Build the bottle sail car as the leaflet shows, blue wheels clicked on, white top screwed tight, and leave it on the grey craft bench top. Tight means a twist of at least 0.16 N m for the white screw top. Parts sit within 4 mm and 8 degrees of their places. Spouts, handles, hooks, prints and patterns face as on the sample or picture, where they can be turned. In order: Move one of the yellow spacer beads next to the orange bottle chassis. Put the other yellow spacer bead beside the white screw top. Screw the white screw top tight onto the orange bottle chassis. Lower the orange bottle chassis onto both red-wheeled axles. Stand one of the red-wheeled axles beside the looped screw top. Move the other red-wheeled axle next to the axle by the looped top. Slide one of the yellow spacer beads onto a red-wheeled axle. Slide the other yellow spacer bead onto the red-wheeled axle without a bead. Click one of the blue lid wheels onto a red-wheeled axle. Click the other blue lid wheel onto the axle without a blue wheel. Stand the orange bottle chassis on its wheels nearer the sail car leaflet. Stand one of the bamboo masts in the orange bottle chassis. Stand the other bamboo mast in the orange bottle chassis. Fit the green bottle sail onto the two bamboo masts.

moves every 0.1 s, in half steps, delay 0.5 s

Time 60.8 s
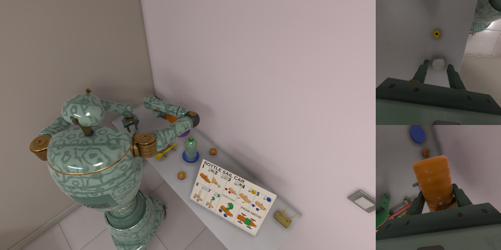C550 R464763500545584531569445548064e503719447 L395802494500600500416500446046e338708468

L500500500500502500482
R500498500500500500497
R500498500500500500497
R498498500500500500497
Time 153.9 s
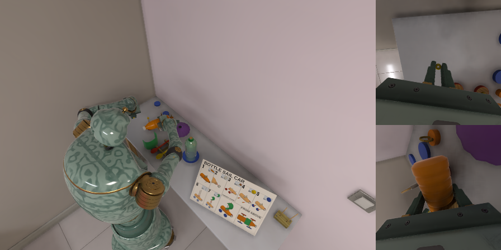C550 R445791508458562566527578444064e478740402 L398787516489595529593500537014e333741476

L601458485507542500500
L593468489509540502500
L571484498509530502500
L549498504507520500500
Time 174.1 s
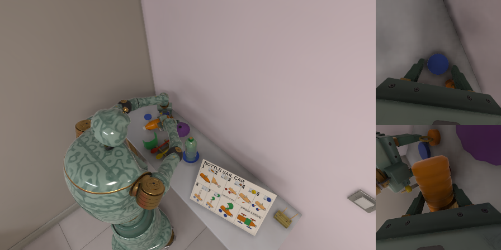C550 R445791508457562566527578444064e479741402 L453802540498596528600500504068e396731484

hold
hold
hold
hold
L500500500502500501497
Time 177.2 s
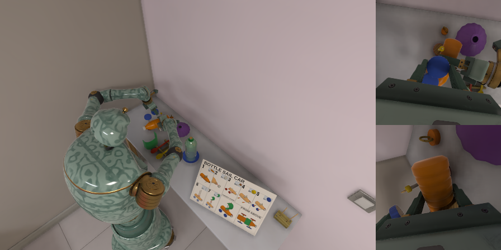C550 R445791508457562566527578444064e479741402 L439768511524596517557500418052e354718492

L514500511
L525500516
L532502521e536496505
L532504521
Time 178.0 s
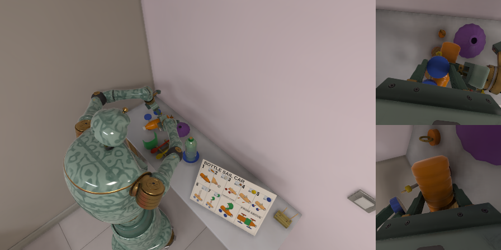C550 R445791508457562566527578444064e479741402 L443770513524596515554500416052e359720492

L501514498
L501512498
L500508500
L498504499
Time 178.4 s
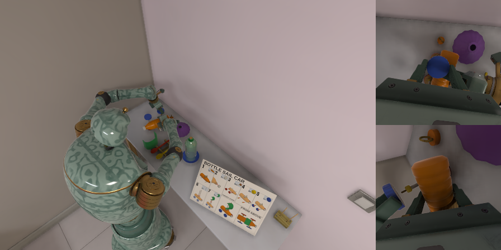C550 R445791508457562566527578444064e478741402 L448772517524596515554500416052e364720492

hold
hold
hold
L500502500500500500511
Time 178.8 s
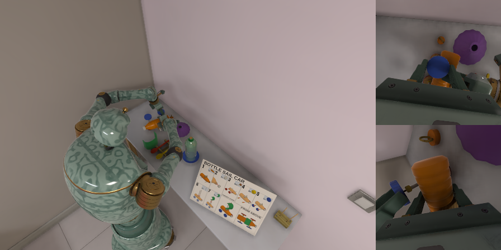C550 R445791508457562566527578444064e478741402 L449775517524596516554500416052e365721492

hold
hold
hold
L500494497
L500488497
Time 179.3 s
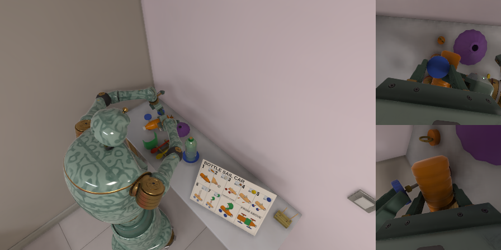C550 R445791508457562566527578444064e478741402 L448775517525596516554500416052e364721492

L500480500
L502474501
L503476502
L503484502
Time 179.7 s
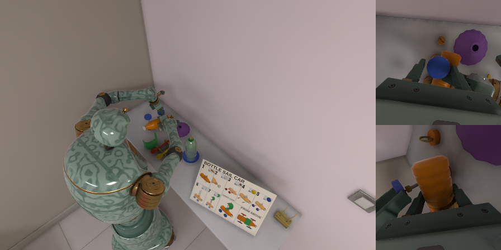C550 R445791508457562566527578444064e478741402 L448776517525596516554500416063e364722492

L506492502
L506496502
hold
hold
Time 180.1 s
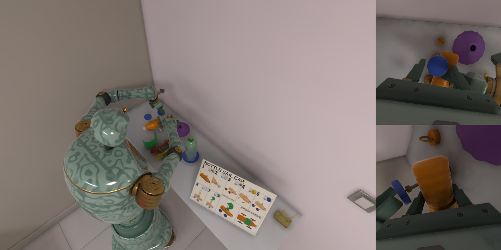C550 R445791508457562566527578444064e478741402 L449771517525596516554500416063e364720492

L500498500500500500461
hold
hold
hold
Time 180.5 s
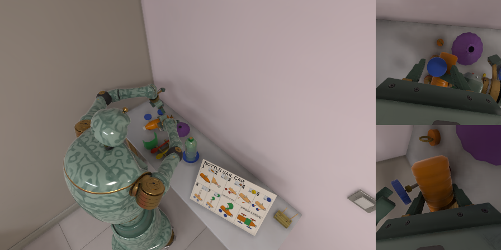C550 R445791508457562566527578444064e478741402 L450770517525596516554500416063e366719493

L500500500
L500504500
L498510499
L498518499
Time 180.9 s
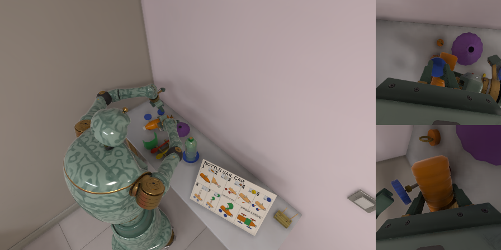C550 R445791508457562566527578444064e478741402 L450770518524596516554500416024e366719493

L498524499
L498526499
L498534499
L499542502
L497548500
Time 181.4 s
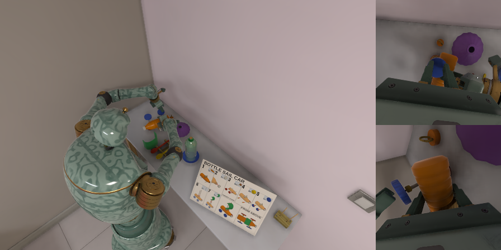C550 R445791508457562566527578444064e478741402 L450771518524596516554500416024e366720493

L497550500
hold
R500500503 L499536502
L499524502
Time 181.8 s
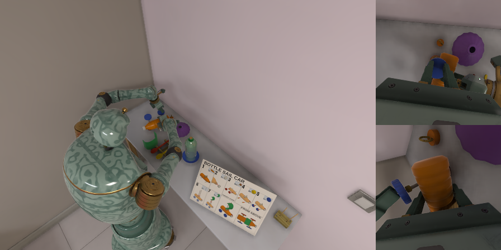C550 R445791507458562566527578444064e478740402 L450772517526595517554500416024e366721492

L500514500
L500506500
hold
L498506499
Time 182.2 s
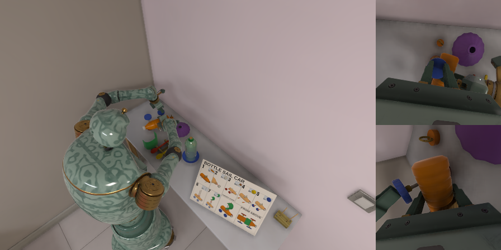C550 R445791507458562566527578444064e478740402 L450773517526595517554500416024e366721492

L498506499
hold
hold
L498500499
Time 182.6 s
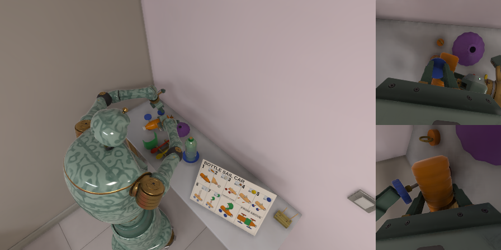C550 R445791508457562566527578444064e478741402 L450772518525596516554500416024e366721492

L498494499
L500480500
L499464502
L494452508
L487446518
L476444532
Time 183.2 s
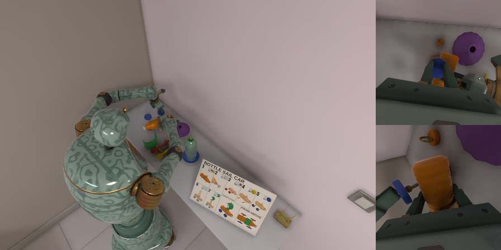C550 R445791508458562566528578444064e478740402 L450772518525596516554500416024e366721492

L467444545
L461456553
L461470553
R498494499 L469482542
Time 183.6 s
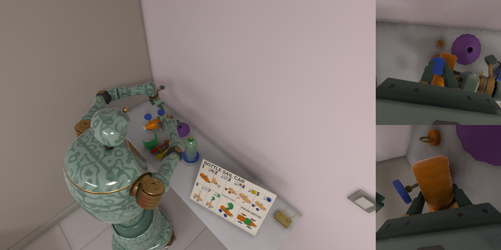C550 R445791508458562566528578444064e478740402 L449765519525596516554500416024e365718493

R498486499 L480492527
R500474497 L489498512
R496460495 L496498502
R490444493
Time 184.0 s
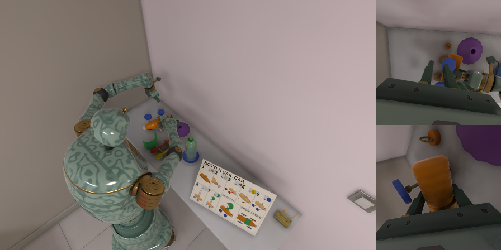C550 R445791508458562566528578444064e478740402 L442754529525596516554500416024e362713493

R486432489
R478424483
R471420479
R461426471e533460499
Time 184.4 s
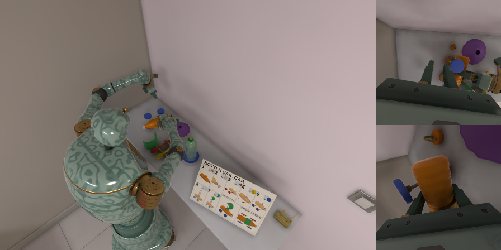C550 R445787508458563566528578444064e480740401 L438753534524596516554500416024e361712493

R453438465
R449454462
R450466463
R461478471
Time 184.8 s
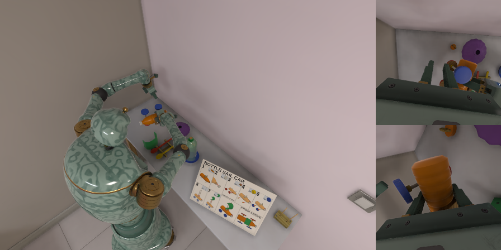C550 R441773505458562566528578444064e488734401 L438753534524596516554500416024e361712493

R474488481
R487494490
hold
hold
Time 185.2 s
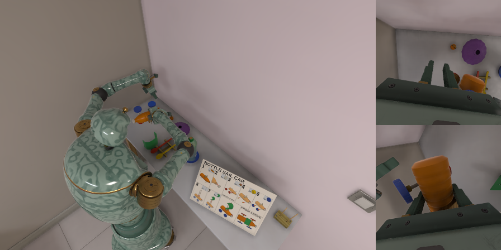C550 R431761498458562566528578444064e494727401 L438753534524596516554500416024e361712493

hold
hold
B499496501
B496488503
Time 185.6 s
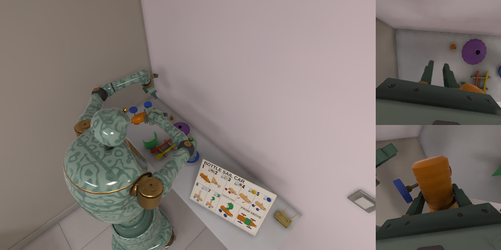C550 R427758495458562566528578444064e494726401 L438753534524596516554500416024e361712493

B492477506
R502496494502502501500 B489468509
B486459511
B484453513
B482448514
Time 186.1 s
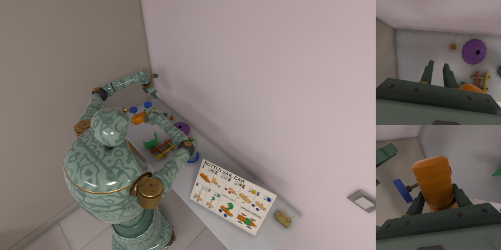C550 R427759495457563565528578444064e494726400 L438753534525596516554500416024e361712493

B482446515
B482445514
B482446514
B483450513
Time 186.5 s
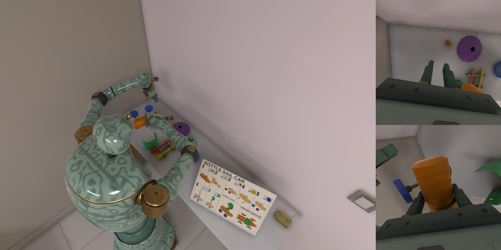C550 R430758483456562565529578444064e500726391 L440753523524596516556500417024e364712480

B485455512
B488463510
B490472508
B493482505
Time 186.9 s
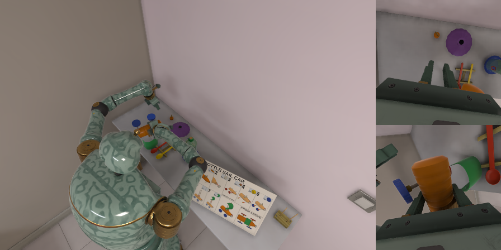C550 R437758464454562563531578446064e511726374 L446753503523596517560500420024e371712458

hold
hold
hold
hold
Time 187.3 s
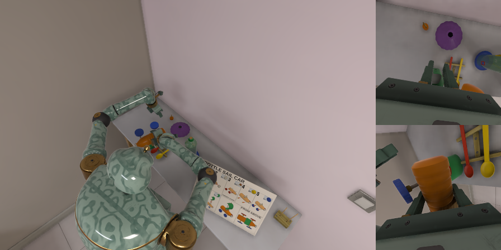C550 R444758447451562562533578447064e520726361 L451752487523596518562500422024e378712439

hold
hold
hold
hold
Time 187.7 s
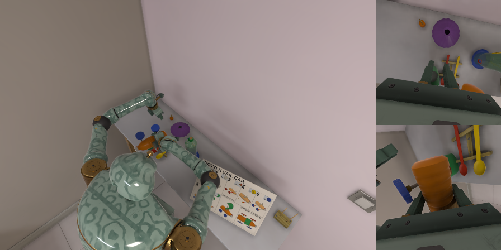C550 R445758443451562561533578447064e522726357 L452753483523596519563500422024e380712434

hold
R503496494501496496500
R505494491501492490500
R514490485499484483500
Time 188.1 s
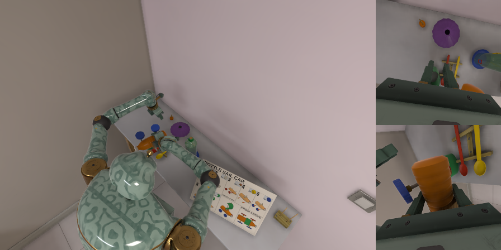C550 R445758443451562561533578447064e522726357 L452753483523596518563500422024e380712434

R519486480499478475500
R525484474499472466500
R527486474500468462500
R529488472500466462500
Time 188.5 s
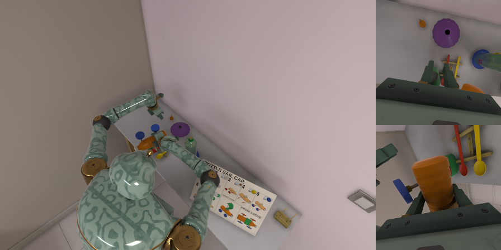C550 R445758443451562561535578448064e523726357 L452753483523596518563500422024e380712434

R530492471500466462500
R530496471500466459500
R530502471500468459500
R532504472499468460500
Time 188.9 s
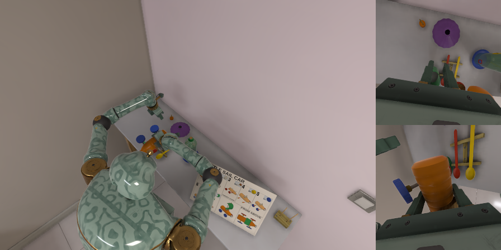C550 R449756439454571554555570455064e525719358 L452753483523596518563500422024e380712434

R532506472499466460500
R532508472499466460500
R530510473500468462500
R532512475501468460500
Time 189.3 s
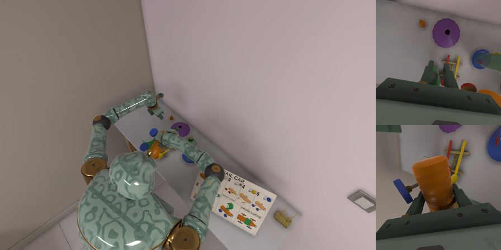C550 R455755433465583544582550472064e526711358 L452753483523596518563500422024e380712434

R533516473500466459500
R533518473499466460500
R532518475500466462500
R532522475500468462500
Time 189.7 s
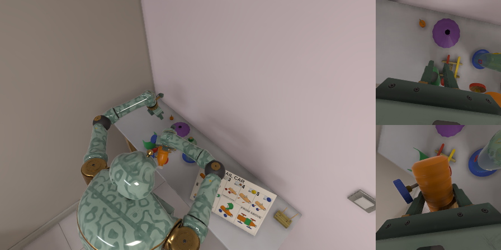C550 R462756427481591537597523495064e526705359 L452753483523596518563500422024e380712434

R532524475500468459500
R530526476500468459500
R530530476500468462500
R532534475500466462500
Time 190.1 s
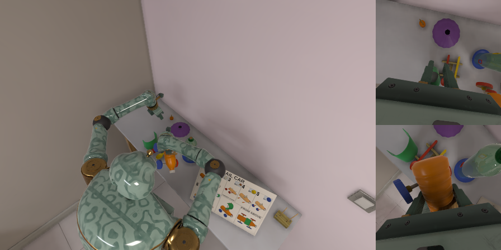C550 R468760422500594535598493519064e526702359 L452753483523596518563500422024e380712434

R532538475499466460500
R527544476500470462500
R523550481500474467500
R518550484499478475500
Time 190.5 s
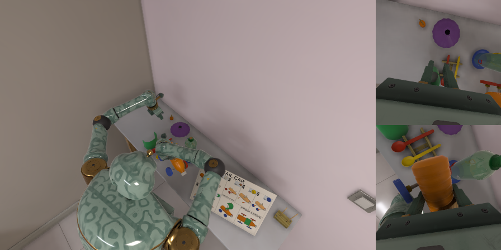C550 R475765417518591538584465542064e525700359 L452753483523596518563500422024e380712434

R512544490499484483500
R507534493500492492500
R501522496501498496500
R500510497
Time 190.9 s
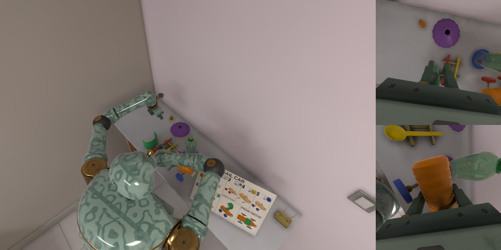C550 R482774413533583545559445559064e525702359 L452753483523596518563500422024e380712434

R499502499500500500500
hold
hold
R500504500
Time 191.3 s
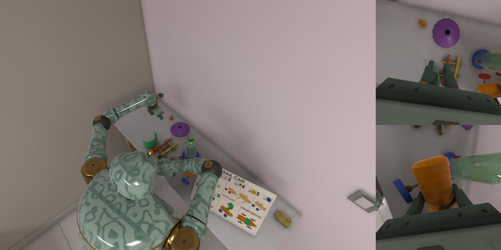C550 R485784410539578549543438565064e523707360 L452753483523596518563500422024e380712434

R499512501499498499500
R497518500
R497522500499498499500
R497520500
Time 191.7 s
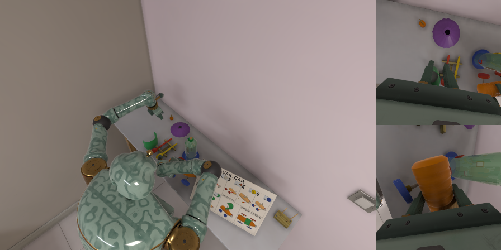C550 R485785410539578549543437565064e523708360 L452753483523596518563500422024e380712434

R497514500
R499508499
R501506499
hold
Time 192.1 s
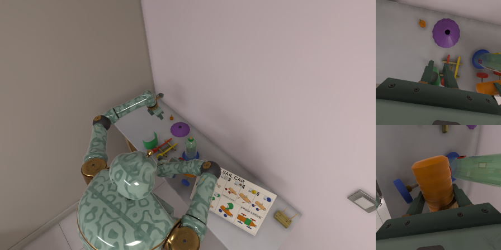C550 R485787411539578549542437566064e522710360 L452753483523596518563500422024e380712434

hold
R499498499
hold
hold
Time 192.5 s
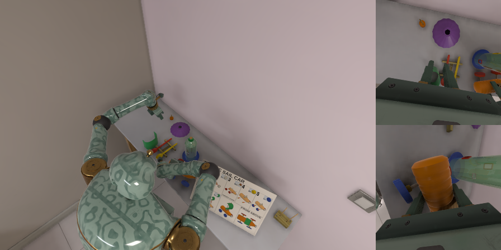C550 R484791411539578549542438566064e521712361 L452753483523596518563500422024e380712434

hold
R500500500500500500511
hold
hold
hold
